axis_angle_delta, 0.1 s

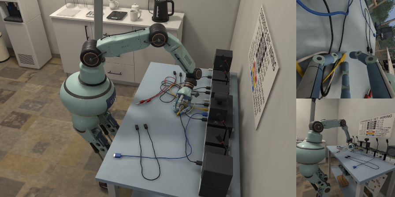R 482 -7 23, -21 -80 -57, -91 -5 41, 24, tips 0 -20 147, 17 10 147, -17 10 146. Base. Camera 596 -1158 1027, -20 76 -62, 97 25 0

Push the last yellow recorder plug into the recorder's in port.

position: -0.1 0.1 -0.3; rotation: 0.85 -0.38 0.37 0.1; gripper: 1.0; thumb: 0.0 0.5 -0.2; index: -0.6 -0.3 -0.3; middle: 0.6 -0.3 -0.3
base: 0.0 0.0 0.0
